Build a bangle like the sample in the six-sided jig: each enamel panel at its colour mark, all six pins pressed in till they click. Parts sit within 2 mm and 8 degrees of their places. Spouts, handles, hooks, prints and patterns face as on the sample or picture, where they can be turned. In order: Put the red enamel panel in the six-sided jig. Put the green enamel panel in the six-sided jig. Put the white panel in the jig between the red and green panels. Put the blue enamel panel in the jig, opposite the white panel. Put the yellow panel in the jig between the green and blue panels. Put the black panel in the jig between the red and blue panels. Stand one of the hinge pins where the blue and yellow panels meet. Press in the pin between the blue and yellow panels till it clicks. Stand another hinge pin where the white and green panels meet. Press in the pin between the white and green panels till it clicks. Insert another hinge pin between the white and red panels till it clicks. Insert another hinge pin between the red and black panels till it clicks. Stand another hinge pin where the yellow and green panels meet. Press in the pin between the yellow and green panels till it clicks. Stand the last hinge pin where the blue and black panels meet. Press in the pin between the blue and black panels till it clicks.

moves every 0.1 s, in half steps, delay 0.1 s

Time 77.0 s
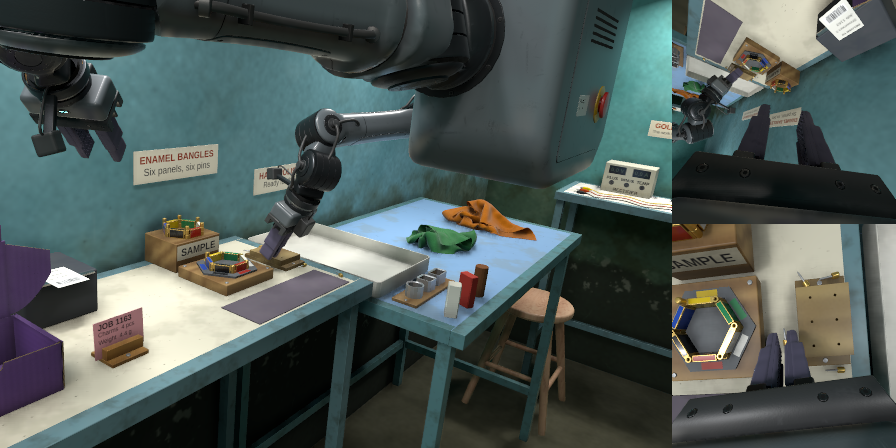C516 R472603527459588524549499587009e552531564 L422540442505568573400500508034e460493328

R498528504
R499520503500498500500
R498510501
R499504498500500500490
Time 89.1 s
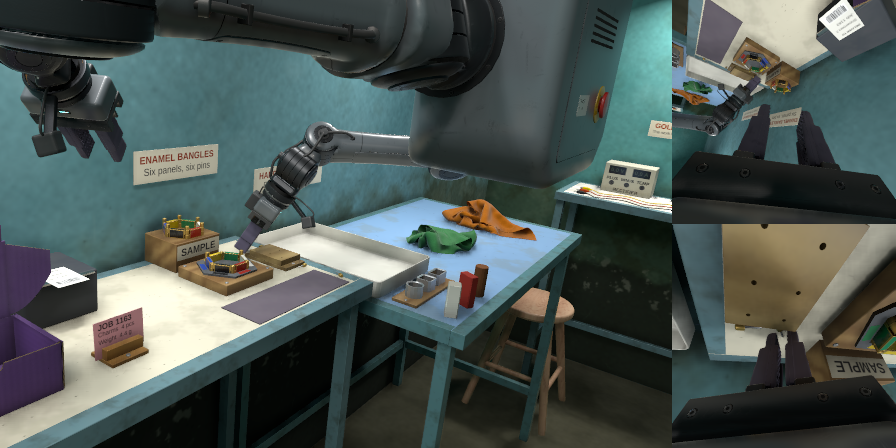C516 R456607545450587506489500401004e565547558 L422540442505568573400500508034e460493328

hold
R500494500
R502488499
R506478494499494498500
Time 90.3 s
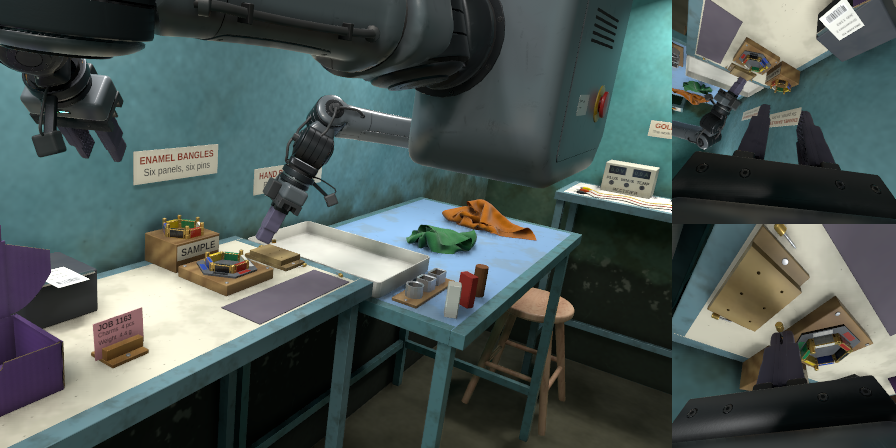C516 R470597529461591484539501408001e566540564 L422540442505568573400500508034e460493328

R558508441495438499500e508474518
R557514439494438501500e512488509
R555520440493442504500
R549524446491448505500
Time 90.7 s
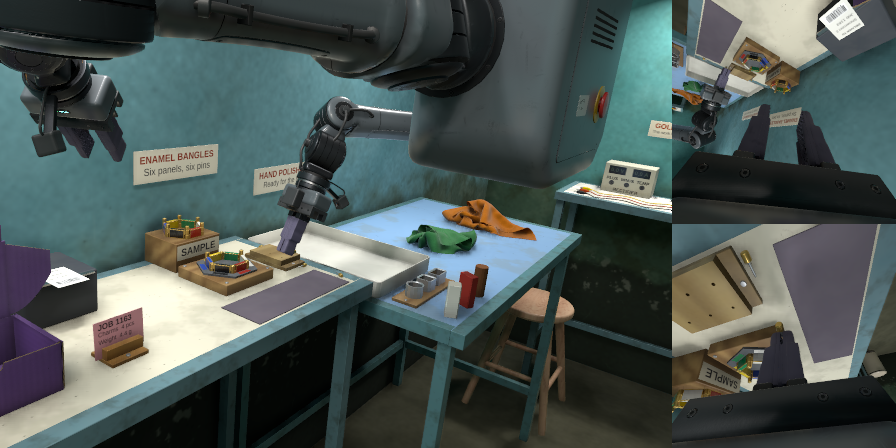C516 R483599516473590466576499435001e569535567 L422540442505568573400500508034e460493328

R541528455491458505500
R527528470494472506500
R516528484498482504500
R508522493
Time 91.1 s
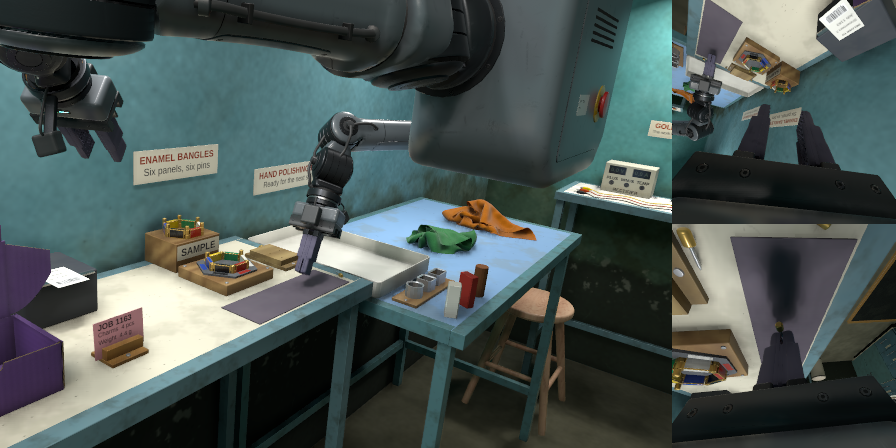C516 R492604506482587454593500463001e571538566 L422540442505568573400500508034e460493328

R501512497
hold
hold
R500500500
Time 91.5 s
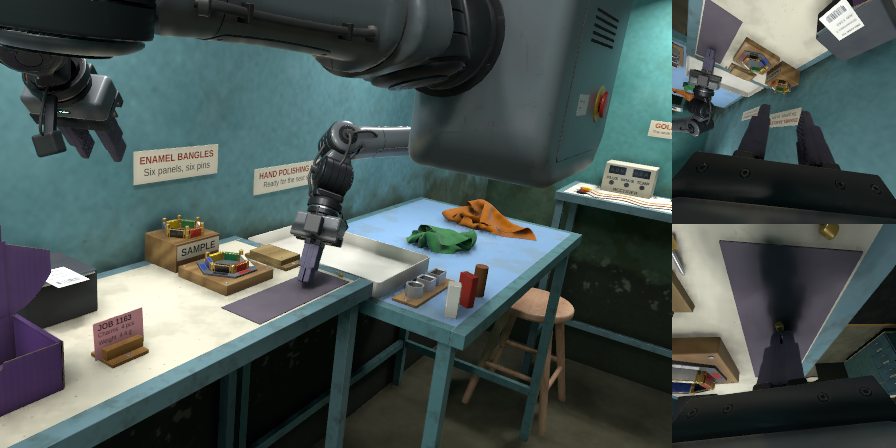C516 R493608505483587453594500466001e571539565 L422540442505568573400500508034e460493328

hold
hold
R500502500
R500504500500500500519
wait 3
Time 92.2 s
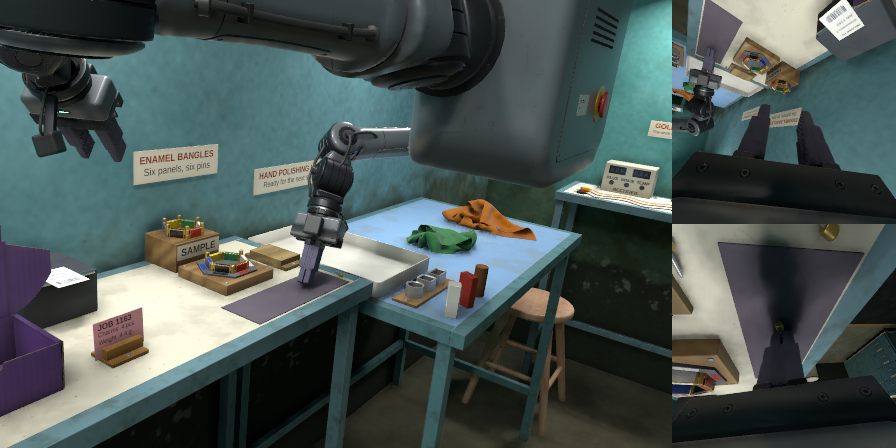C516 R493608505483587453594500466001e572539565 L422540442505568573400500508034e460493328

hold
hold
hold
R501496502
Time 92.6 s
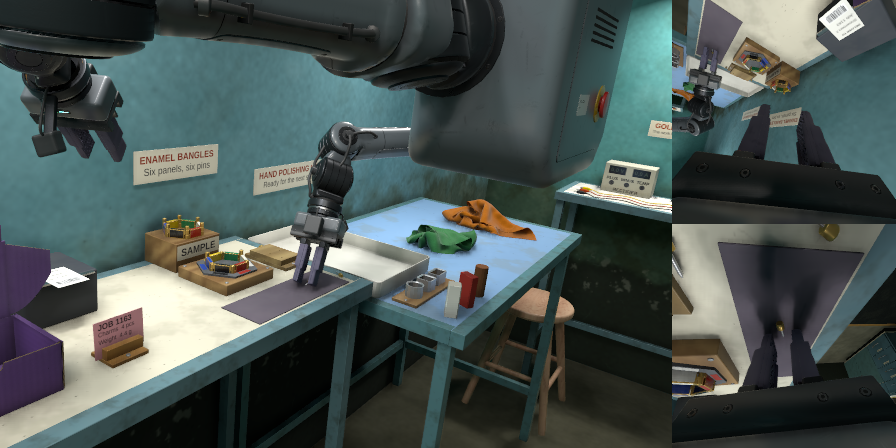C516 R493608505483587453594500466020e572539565 L422540442505568573400500508034e460493328

R501490502498500501514
R501482506492500502500
R503476510486500504500
R505472513481500507500
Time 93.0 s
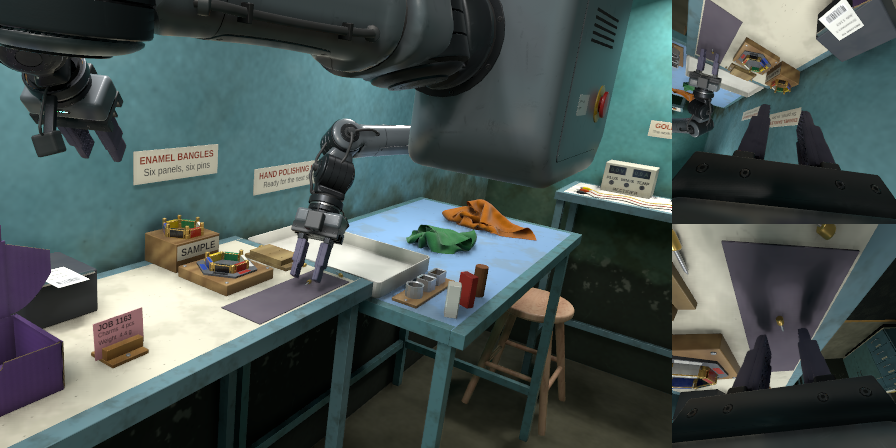C516 R493605506482584450594500466034e573539566 L422540442505568573400500508034e460493328

R506472515476500510500
R507476519473500509500
R506482522471500510500
R507488519476500510500
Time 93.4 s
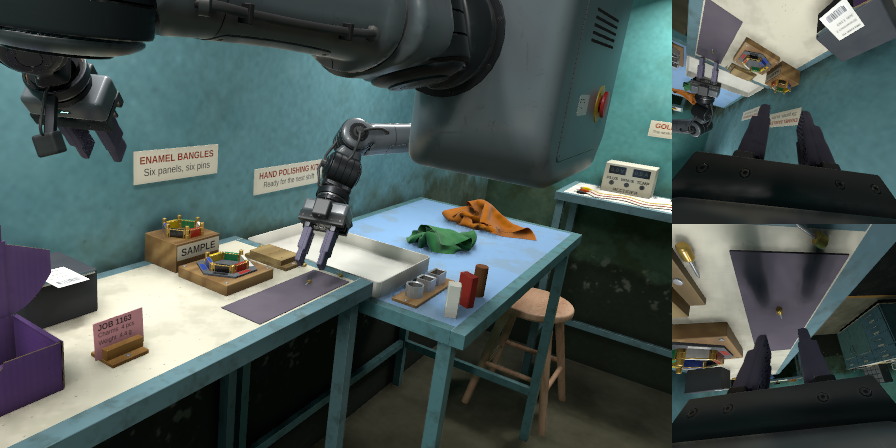C516 R494600510477572435594500466034e581537568 L422540442505568573400500508034e460493328

R505494513479500508500
R502500508487500505500
R500502504494500501500
hold
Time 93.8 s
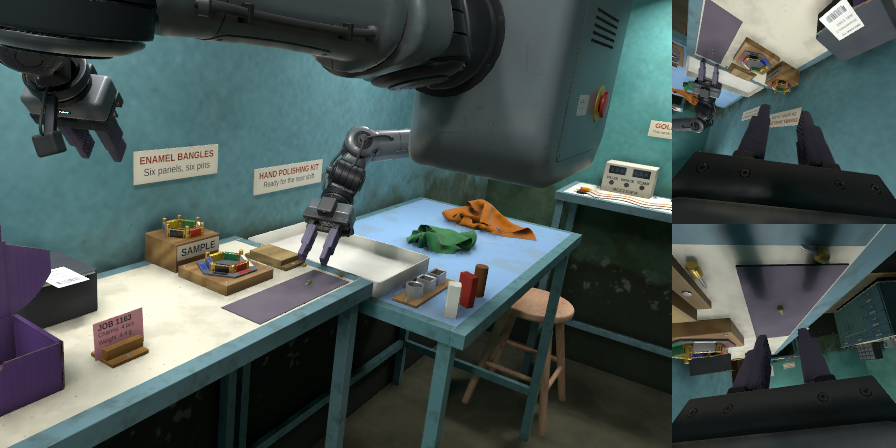C516 R495599513474562426594500466034e585537568 L422540442505568573400500508034e460493328

hold
hold
R498506497500500500481
R499514494
R497526488
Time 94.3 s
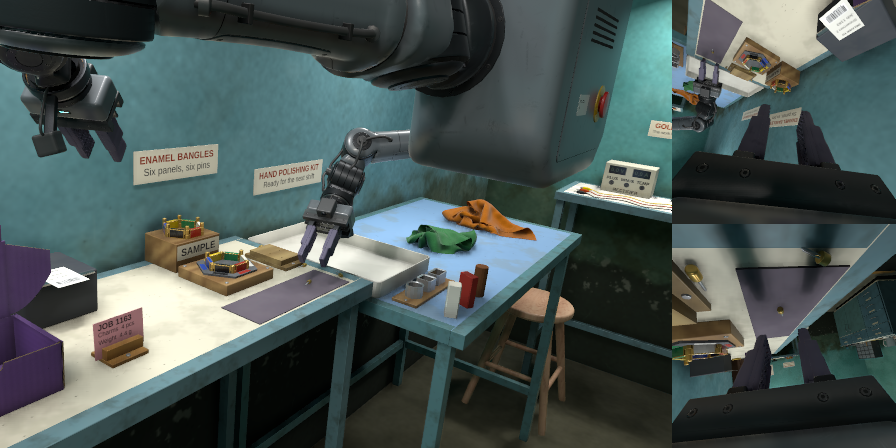C516 R495599512474562426594500466034e585537568 L422540442505568573400500508034e460493328

R496534486
R496530489
R497524495501500502500
R499516498
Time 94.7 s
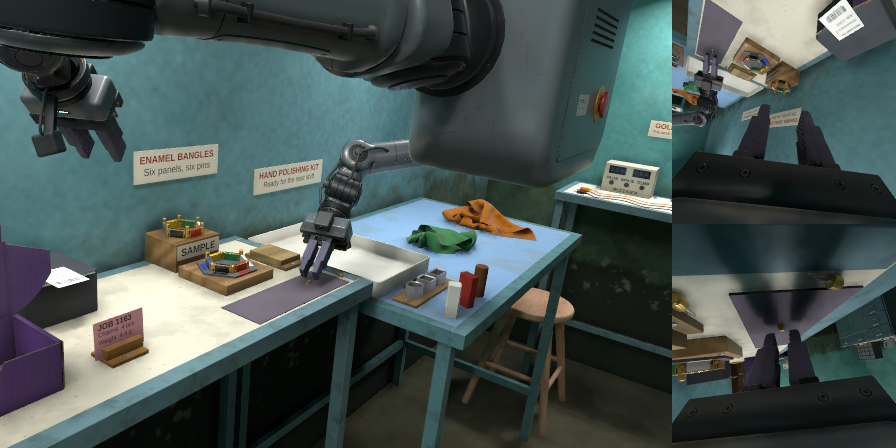C516 R494606510474562426594500467015e583540566 L422540442505568573400500508034e460493328

R500508500500500500485
hold
hold
hold
hold
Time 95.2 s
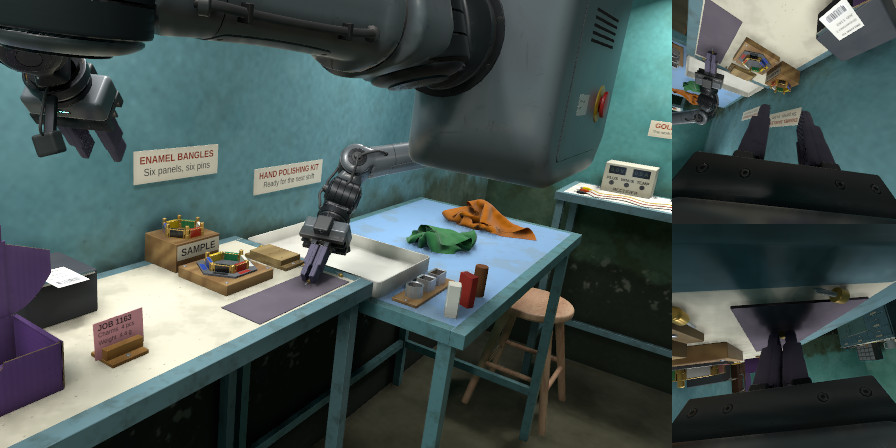C516 R494607510474562426594500467007e583541565 L422540442505568573400500508034e460493328

R500496500501500502500
R497490499502498503500
R494484501509496511500
R489480502517490520500
R484480500524484530500
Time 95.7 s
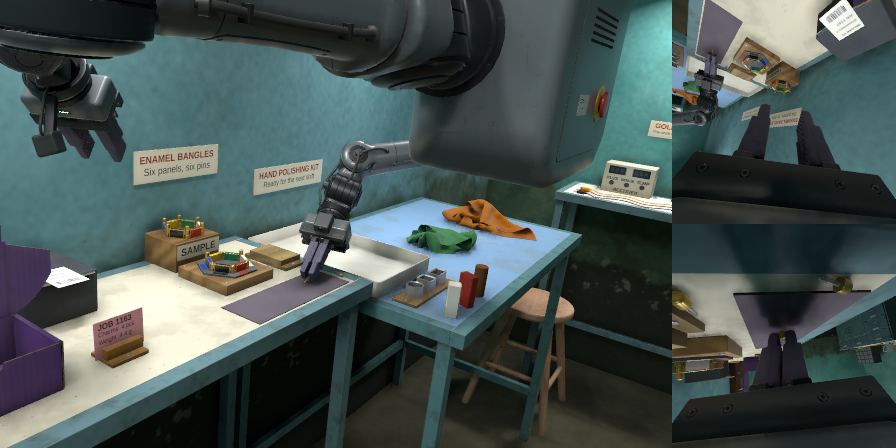C516 R493605510472563427595505468007e584540566 L422540442505568573400500508034e460493328

R476480498532480539500
R471482498539476542500
R470486501543472542500
R470488501545470541500
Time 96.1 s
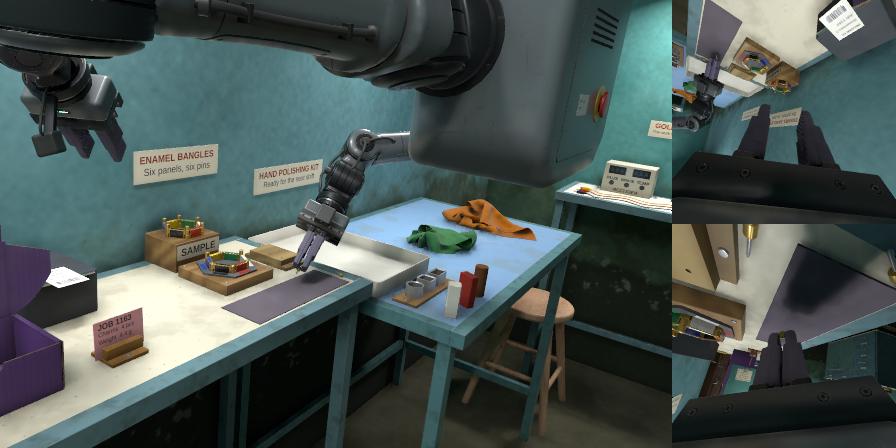C516 R489601510464570438592536488007e585537568 L422541442505568573400500508034e460493328

R472486500544470539500
R472488500546470535500
R472490500549470532500e480490505
R470488501550468531500
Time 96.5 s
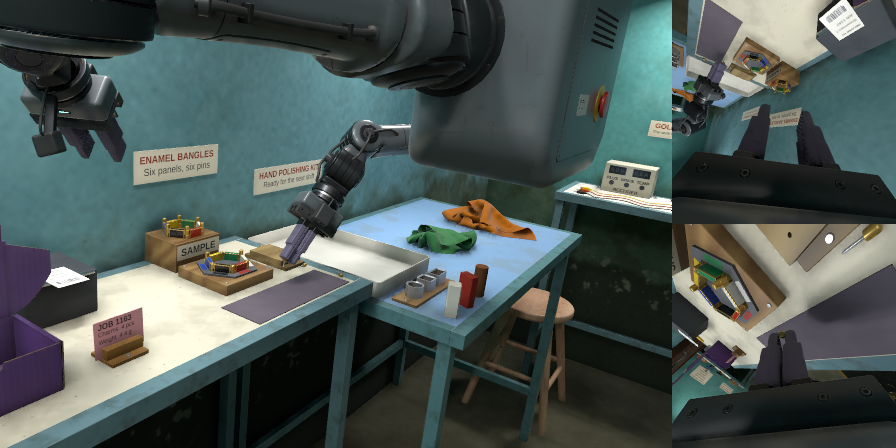C516 R482599510455577455576559525007e582536568 L422541442505568573400500508034e460493328

R470490501551466528500
R471492498552466525500
R471492498553466523500
R472492500552466518500
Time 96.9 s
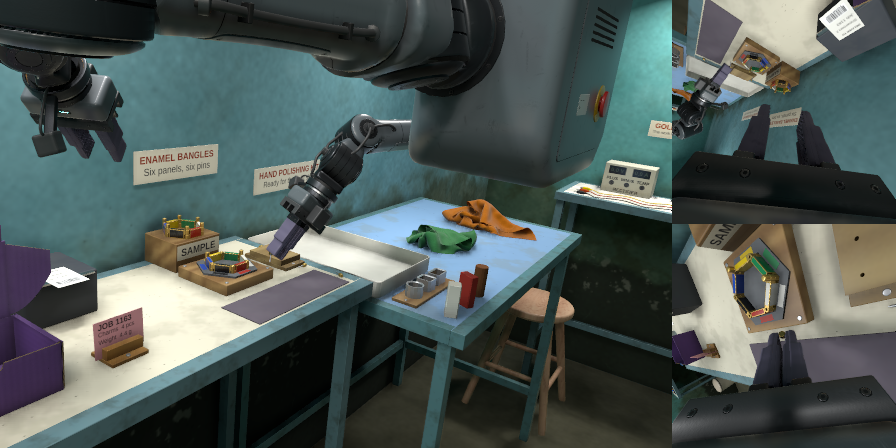C516 R476596510447580473552556565007e576535569 L422541442505568573400500508034e460493328

R472492500554466517500
R472494500556468513500
R474496499553470508500
R477500500543474507500
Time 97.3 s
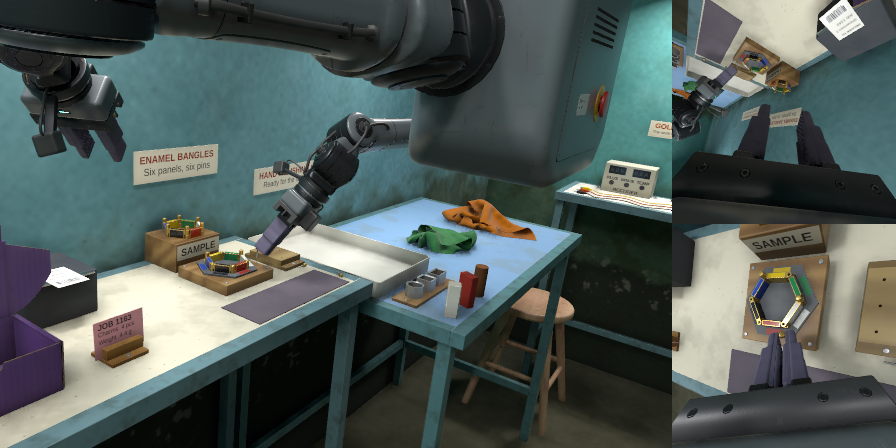C516 R470595510441581493525527593007e567535567 L422541442505568573400500508034e460493328

R484504500533480504500
R491506501522488501500
R496504500510494501500
R498504501
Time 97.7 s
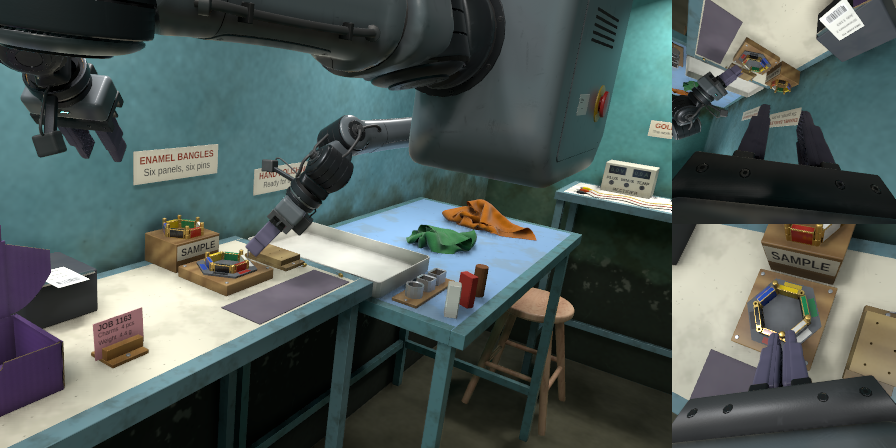C516 R466595510439579505510502600007e560534565 L422541442505568573400500508034e460493328

hold
R500500500500500500500
hold
hold
R500504500
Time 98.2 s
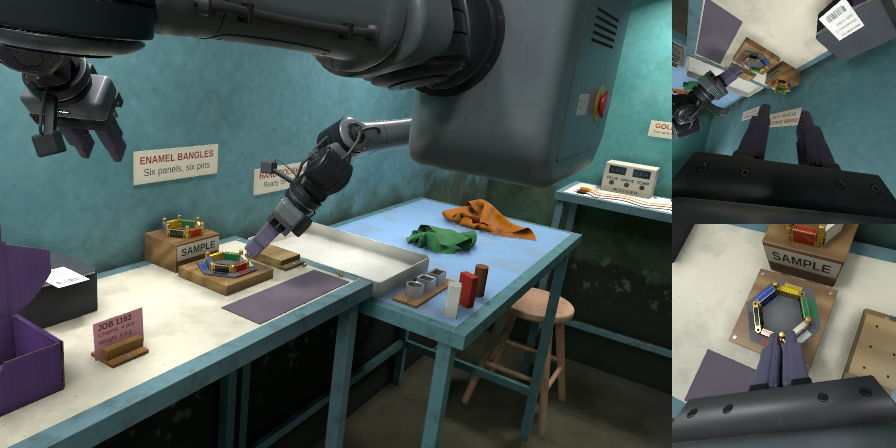C516 R466596510439579505509500600007e560534565 L422540442505568573400500508034e460493328

R500508500
R500510500
R500510500
R500512500
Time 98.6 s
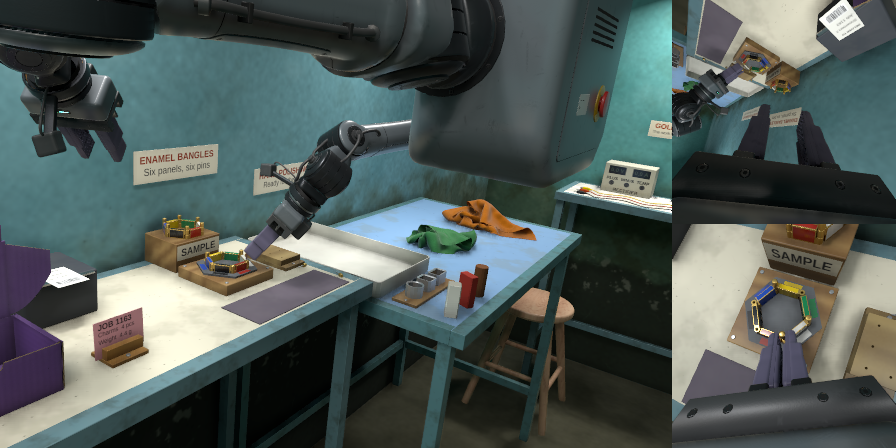C516 R465597510439579505509500600007e560535565 L422540442505568573400500508034e460493328

R500510500
R502506499
hold
R500502500
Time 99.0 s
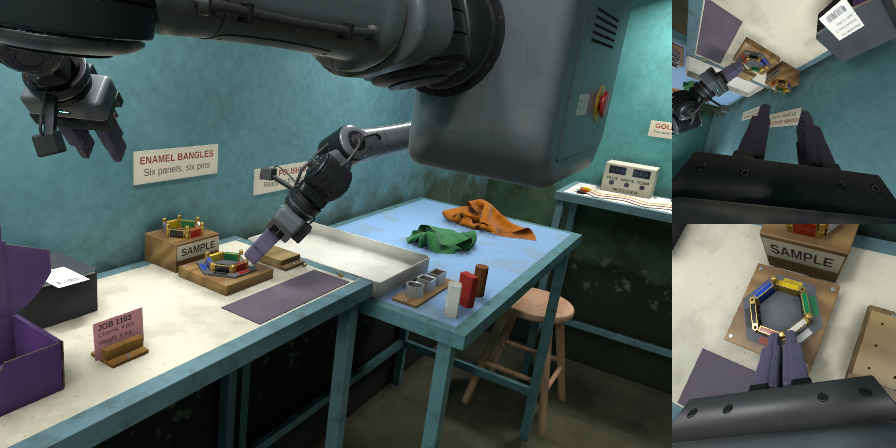C516 R466599510438579505509500600007e561535565 L422540442505568573400500508034e460493328

hold
hold
R500504500
R500510500
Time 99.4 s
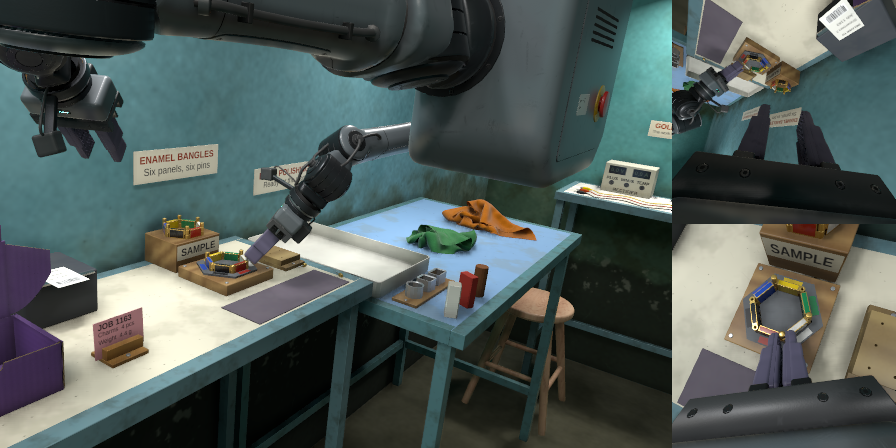C516 R466599510438579505509500600007e561535565 L422540442505568573400500508034e460493328

R502516499
R503518501502500499500
R503518501
R503518501
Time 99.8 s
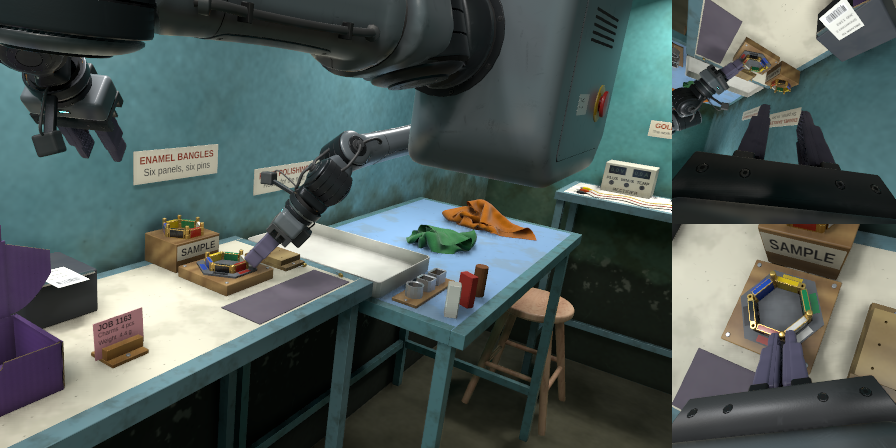C516 R466601510438578506509500600007e562536565 L422540442505568573400500508034e460493328

hold
hold
R502506499
R502502499501500497510
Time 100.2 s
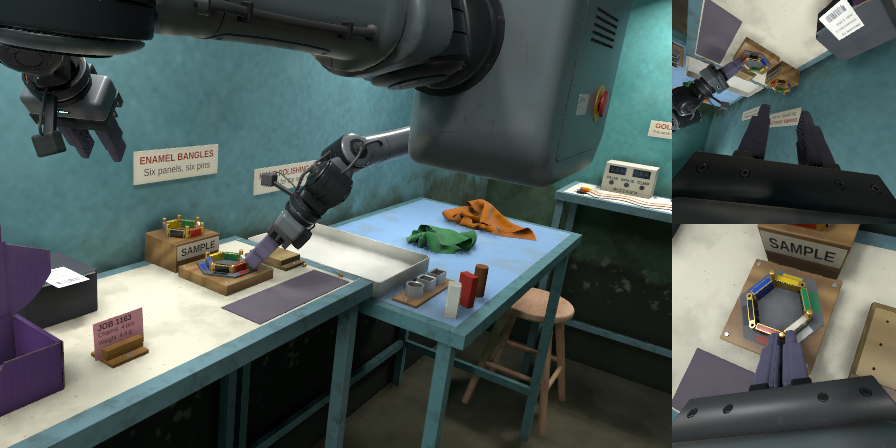C516 R466602510438578506509500600007e562536565 L422540442505568573400500508034e460493328

R502500499499500498507
hold
R500500500
hold
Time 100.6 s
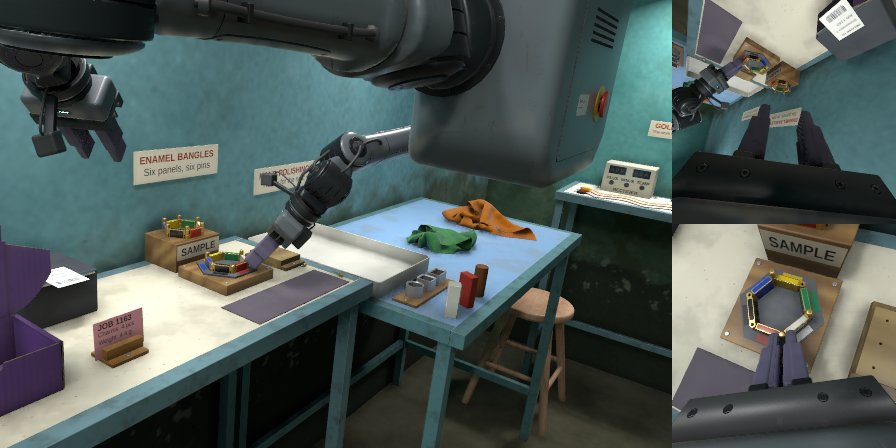C516 R466602510438579505509500600013e562536565 L422540442505568573400500508034e460493328

hold
hold
R500494500 L509504507500498500500
R500486500 L519510517500496500500
R504478502500498500500 L533520532500494500500
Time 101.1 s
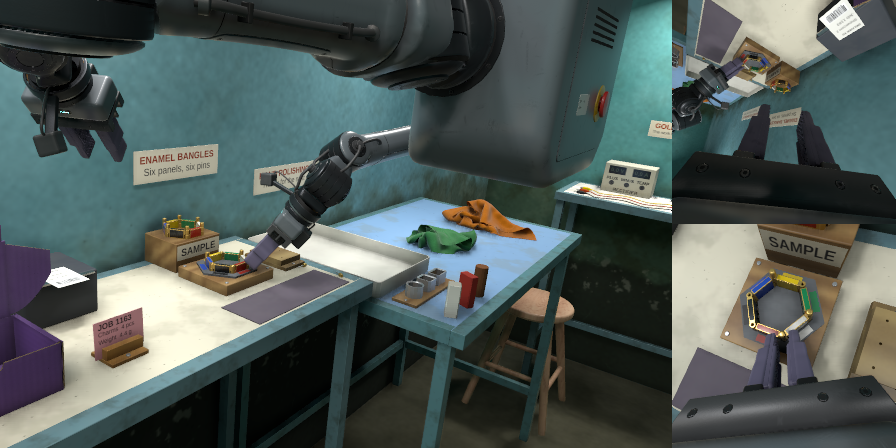C516 R466601510438579505509500600014e561536565 L423541443505568573400500507034e460493328

R510472508500496500521 L547530544500492500500
R521462520500492500500 L560538555500488500500
R536456530499488503500 L566540561500486500500
R550458542499482503500 L567540563501488502500
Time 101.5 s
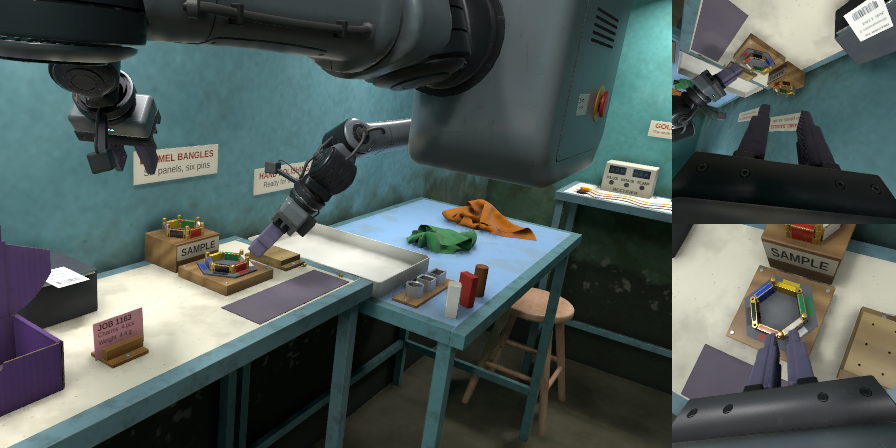C516 R468595512438578503505500600017e564532568 L432547452500568573400500501034e457495330

R560462551498478504500 L567540563501488502500e458526543
R566462557499476505500 L569540562503488501500
R569462559500474507500 L569540562503486501500
R571464558498474508500 L570544564500486500500
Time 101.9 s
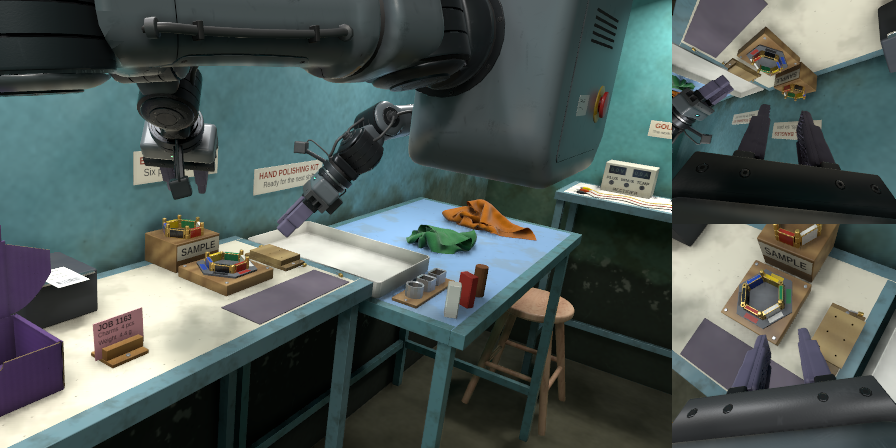C516 R481586522436576493490501599035e585522575 L447556466493567573400499491034e449501340

R569468559498476508500 L569544566500488500500
R570470561498476508500 L568544565503486501500
R572470560498474508500 L568546565503486501500
R563474551498478508500 L570546564501486502500e484572611
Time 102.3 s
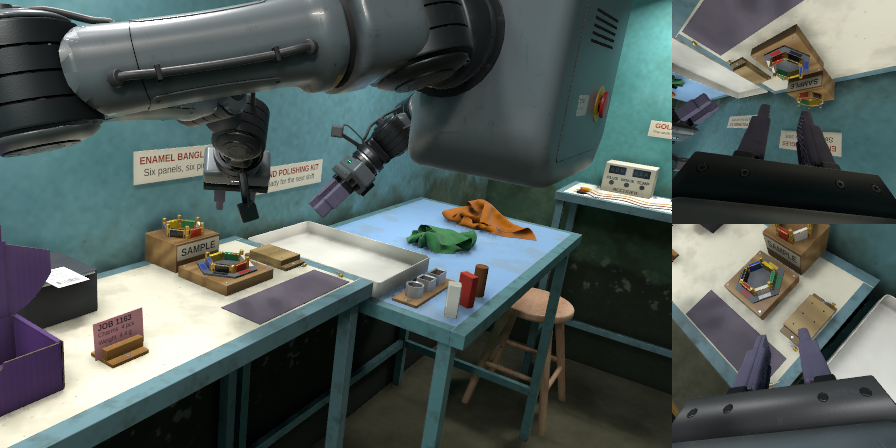C516 R496578536434572480471501596035e611508574 L463565480485567573402499481034e439515360

R548480542497484506500 L570544564501486502500e496572611
R532488527499488505500 L567544563503486501500e511574602
R521492516499492503500 L568546565503488501500e517562601
L568546565503488501500e512530616
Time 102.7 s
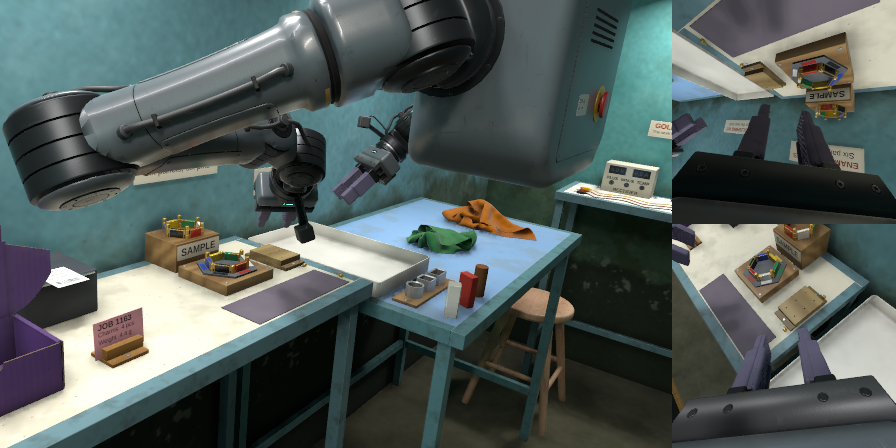C516 R508573545434568470458500591035e624498570 L478576494477566572404499471034e439531384

R500500504 L565546564503486501500e509502634
R498500501 L562544559503488501500e517492636
R500500500 L562542559504490502500e532498625
L564544558504488502500e549512615
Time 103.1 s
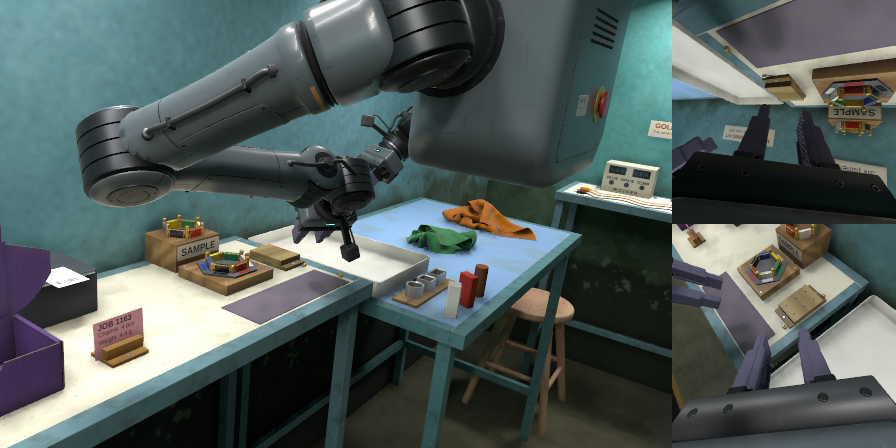C516 R509573546434568469457500590035e625498569 L493586508470564571408499461034e442535412

L566546557503488501500e561520601
L556540553502490499500e559522577
L544532539502492499500e550518554
L526522524e533514532
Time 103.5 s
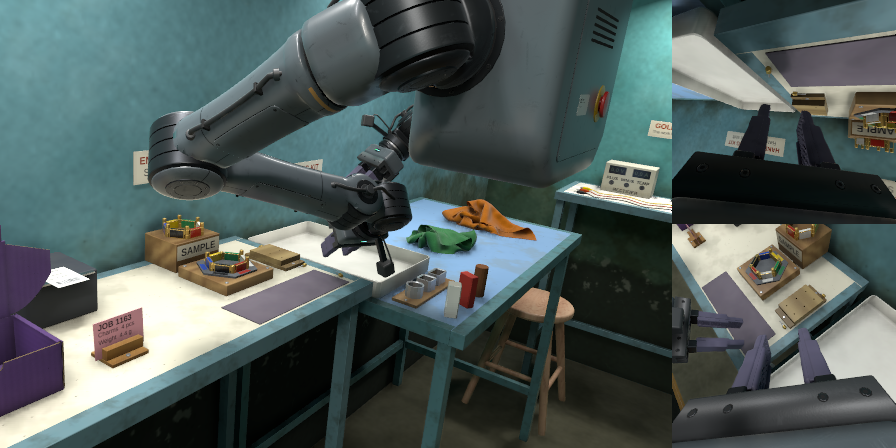C516 R509573546434568469457500590035e625498569 L507596521463562569411499453034e454538434

L514514512500498500500e518508515
L505506504e509504507
hold
hold
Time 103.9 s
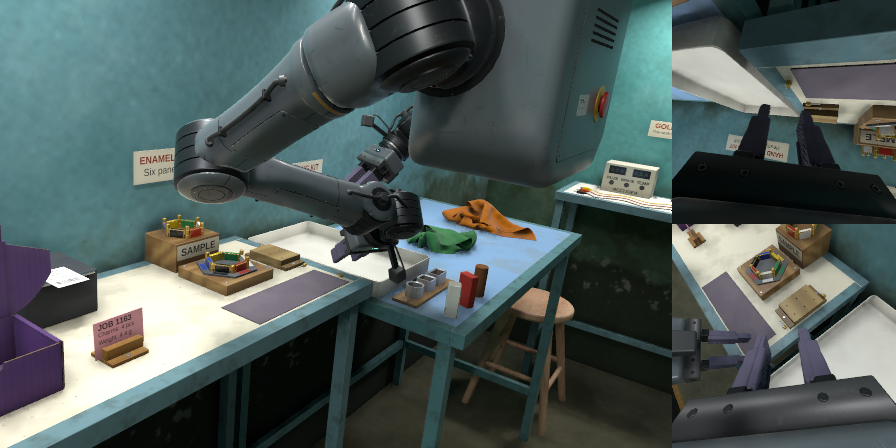C516 R509573546434568469457500590035e625498569 L511599524461562568413499451034e459540439

hold
L498506504502500499481
L497514506
L496522509
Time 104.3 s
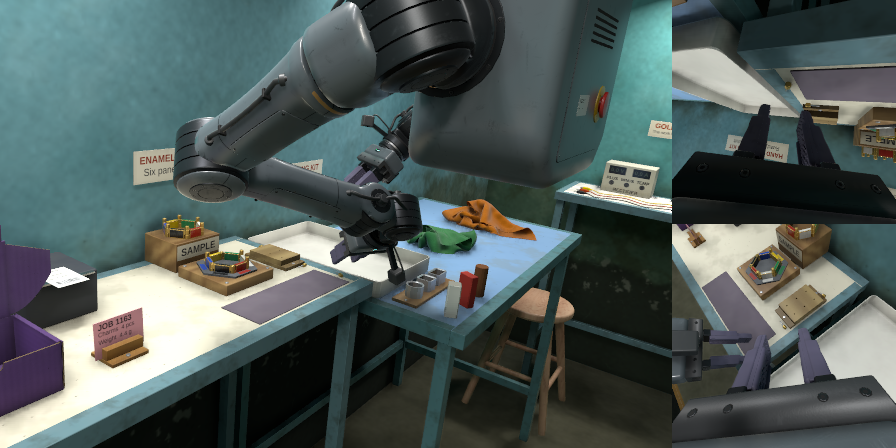C516 R509573546434568469457500590035e625498569 L510600525461561569413500451034e459540439

L495530512
L496530509
L496524505
L498516501
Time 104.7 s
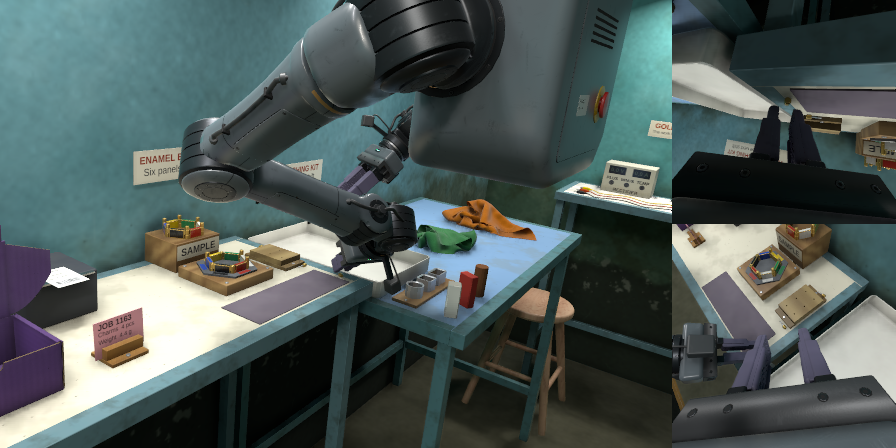C516 R509573546434568469457500590035e625498569 L509606527462561569413500451015e461540441

L500508500500502500485
L500504500
L500502500500500500500
hold
hold
